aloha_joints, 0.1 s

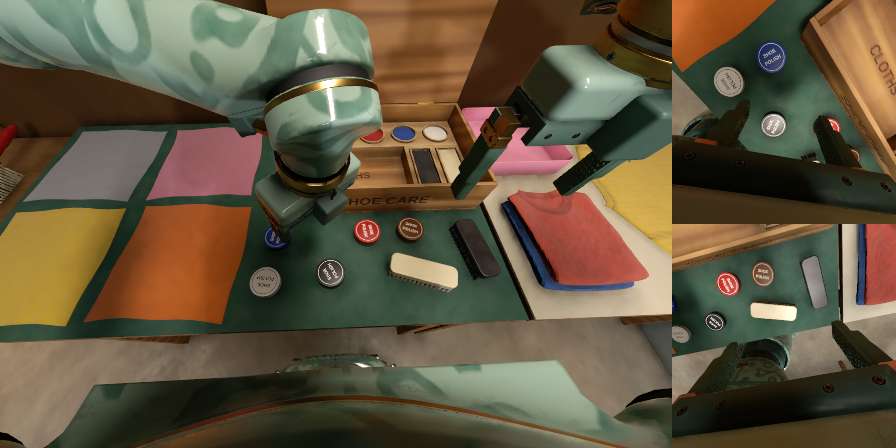R joints 127 55 -77 135 -105 128 -141, 356 -207 1007, 0 0 -100, 0 -100 0, 110. L joints 124 13 -95 122 -117 111 -68, 387 33 906, 15 15 -98, 64 -77 -2, 79. Torso joints 184. Base. Head -3 60. Camera 206 -3 1198, 50 -2 -87, -5 -100 0
[2.166, 0.219, -1.663, 2.137, -2.041, 1.929, -1.183, 0.72, 2.224, 0.964, -1.337, 2.353, -1.828, 2.236, -2.465, 1.00, 0.184, 0.000, 0.000, 0.000, -0.046, 1.049]

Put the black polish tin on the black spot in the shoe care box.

[2.120, 0.142, -1.703, 2.134, -2.109, 1.946, -0.976, 0.72, 2.224, 0.964, -1.337, 2.353, -1.827, 2.235, -2.465, 1.00, 0.184, 0.000, 0.000, 0.000, -0.046, 1.047]
